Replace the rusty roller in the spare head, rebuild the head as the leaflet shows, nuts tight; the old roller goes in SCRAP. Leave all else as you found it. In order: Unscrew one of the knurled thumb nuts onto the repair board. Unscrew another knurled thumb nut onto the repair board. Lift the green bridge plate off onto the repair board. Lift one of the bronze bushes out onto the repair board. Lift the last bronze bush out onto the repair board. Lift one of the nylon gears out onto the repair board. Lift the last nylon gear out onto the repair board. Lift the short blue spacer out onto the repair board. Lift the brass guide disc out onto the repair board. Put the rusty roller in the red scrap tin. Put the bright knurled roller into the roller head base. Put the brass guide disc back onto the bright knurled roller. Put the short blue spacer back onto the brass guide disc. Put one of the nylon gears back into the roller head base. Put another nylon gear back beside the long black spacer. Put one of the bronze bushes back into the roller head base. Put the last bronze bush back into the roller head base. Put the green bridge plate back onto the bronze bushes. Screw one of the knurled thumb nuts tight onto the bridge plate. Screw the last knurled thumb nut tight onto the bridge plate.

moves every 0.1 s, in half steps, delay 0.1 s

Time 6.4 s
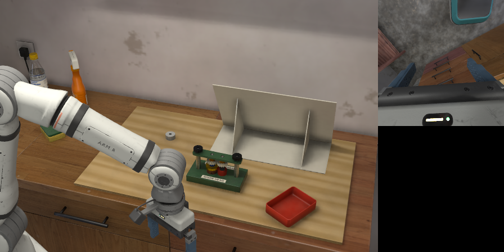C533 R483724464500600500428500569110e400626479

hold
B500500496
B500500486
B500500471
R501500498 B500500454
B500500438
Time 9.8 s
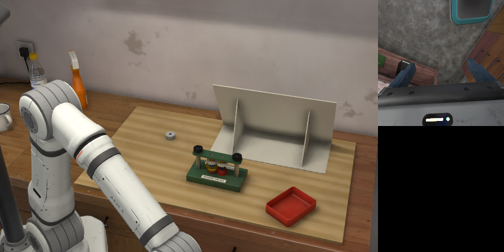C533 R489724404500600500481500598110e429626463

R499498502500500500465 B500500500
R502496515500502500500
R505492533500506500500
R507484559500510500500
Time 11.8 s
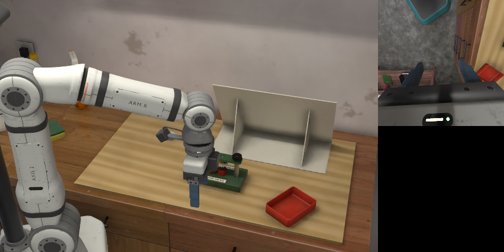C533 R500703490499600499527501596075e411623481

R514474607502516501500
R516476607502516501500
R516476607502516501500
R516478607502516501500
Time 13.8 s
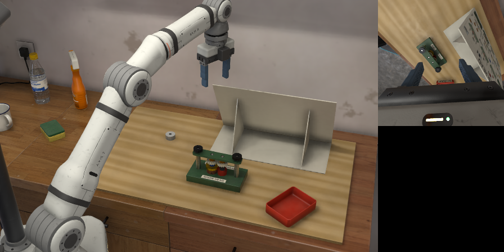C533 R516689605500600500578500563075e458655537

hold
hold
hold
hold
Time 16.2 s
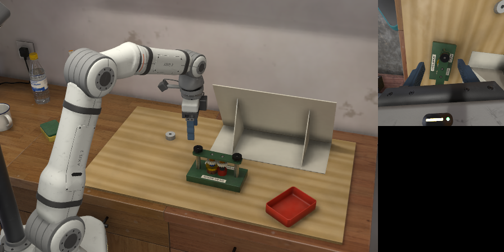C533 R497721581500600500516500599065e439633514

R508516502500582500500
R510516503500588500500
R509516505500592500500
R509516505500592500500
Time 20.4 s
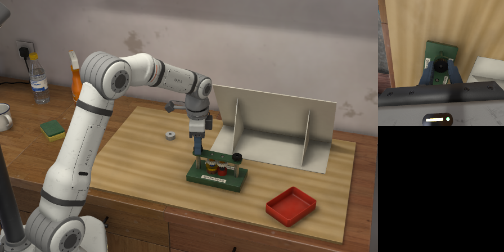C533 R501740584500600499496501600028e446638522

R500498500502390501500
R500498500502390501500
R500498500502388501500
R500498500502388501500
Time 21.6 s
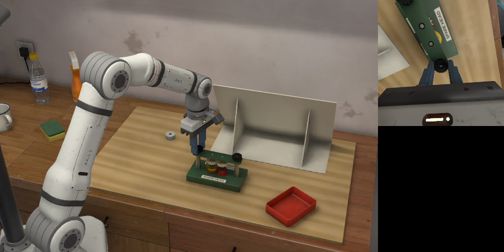C533 R501740584500600500444500417028e446638522

R500498500500390500500
R500498500500390500500
R500498500500398500500
R500498500500412500510
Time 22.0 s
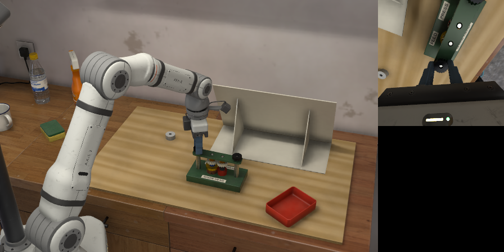C533 R501740584500600500523500403028e446638522

R500498500500448500509
R500498500500482500500
hold
hold
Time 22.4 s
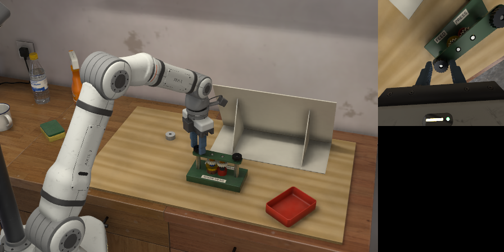C533 R501740584500600500553500415037e446638522

hold
R500500500500538500500
R500500500500576500500
R500500500500596500500
R500500500500606500500
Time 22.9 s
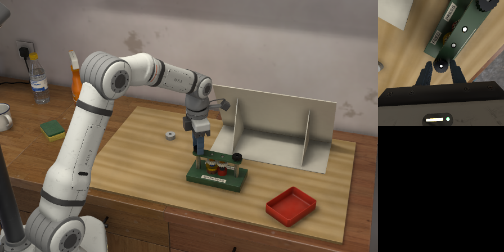C533 R501740584500600500519500402037e446638522

R500500500500610500500
R500500500500610500500
R500498500500610500500
R500498500500610500500
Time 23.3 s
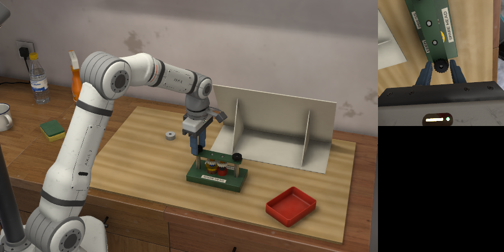C533 R501740584500600500432500426037e446638522

R500500500500612500500
R500500500499612502500
R500500500499610502500
R500500500500610500500
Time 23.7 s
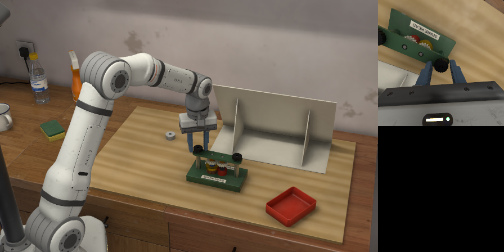C533 R501740584500600500400500502037e446638522

R498500499500610500500
R498498499500610500500
R500498500500610500500
R500500500500610500500
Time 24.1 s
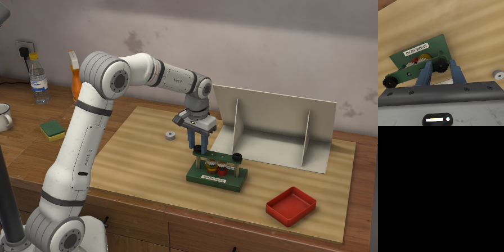C533 R501740584500600500426500568037e446638522

R500500500499612502500
R500500500499612502500
R500500500500610500500
R500500500500610500500
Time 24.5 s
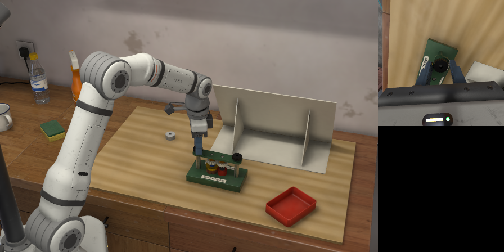C533 R501740584500600500502500600037e446638522

R500498500500610500500
R501500498500610500500
R500500500500610500500
R500500500500612500500
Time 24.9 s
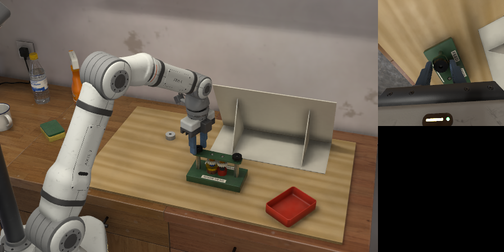C533 R501740584500600500575500566037e446638522

R500500500500612500500
R498500499499608502500
R498498499499600502500
R500498500500586500500
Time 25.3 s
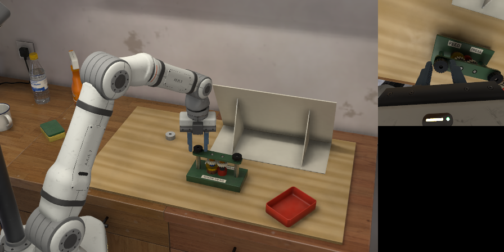C533 R501740584499600500599500490037e446638522

R500500500500552500500
R500500500500518500500
hold
R500500500500500500487
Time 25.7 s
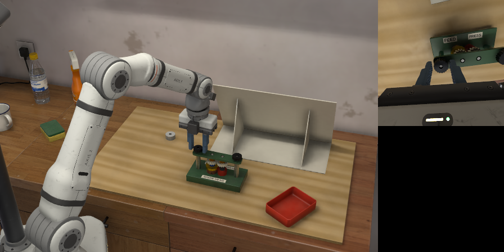C533 R501740584500600500591500459037e446638522

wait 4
R500500500500500500494
hold
hold
R500500500500462500500
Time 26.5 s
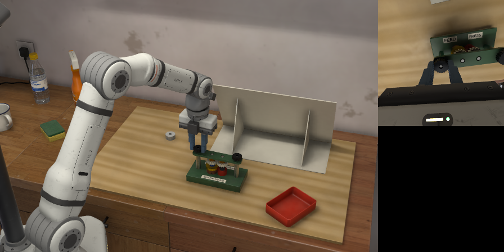C533 R501740584499600500591500459028e447638522

R500500500501424498500
R500498500501404498500
R501498498501394498500
R501498498501390498500
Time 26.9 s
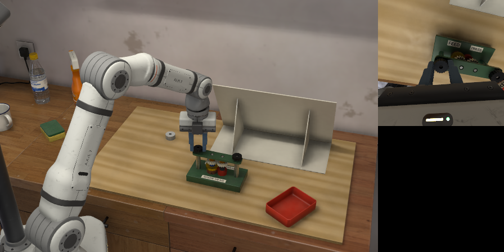C533 R501740584500600500600500504028e446638522

R501498498501390498500
R501498498501390498500
R501498498501390498500
R500498500501390498500
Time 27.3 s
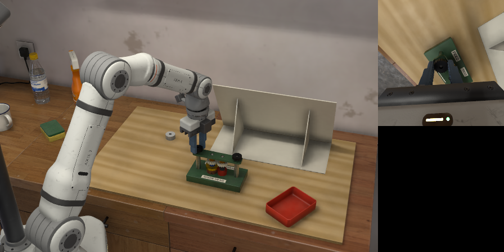C533 R501740584500600500564500577028e446638522

R502498501501388498500
R502498501500388500500
R502498501500390500500
R502498501502390501500
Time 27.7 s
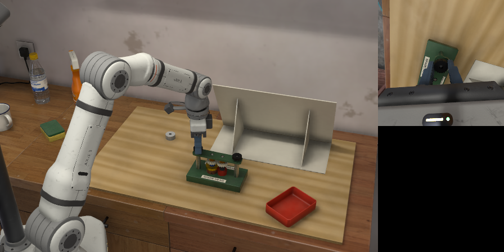C533 R501740584500600500475500597028e446638522

R502498501502390499500
R502498501502390499500
R502498501502388501500
R502498501500388500500
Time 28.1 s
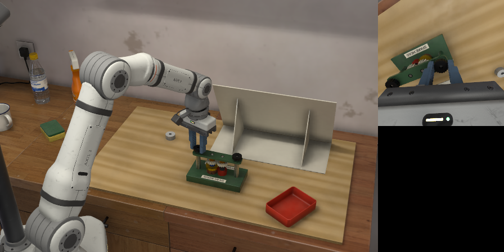C533 R501740583500600500417500556028e446638522

R499498502500390500500
R499498502502390501500
R499498502502390501500
R499498502502390501500
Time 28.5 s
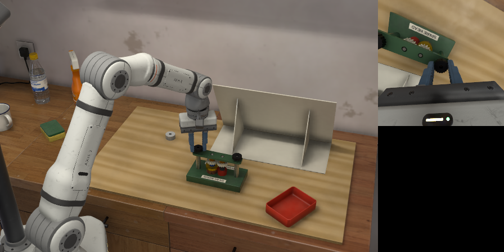C533 R501740583500600500403500475028e446638522

R499498502500388500500
R499498502500388500500
R500498500502390501500
R500498500502390501500
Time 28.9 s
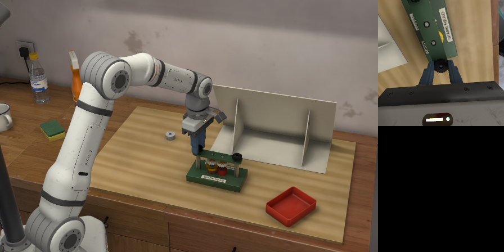C533 R501740584500600500463499407028e446638522

R500498500502392499500
R500498500502398499500
R500498500502412501510
R500498500500448500509
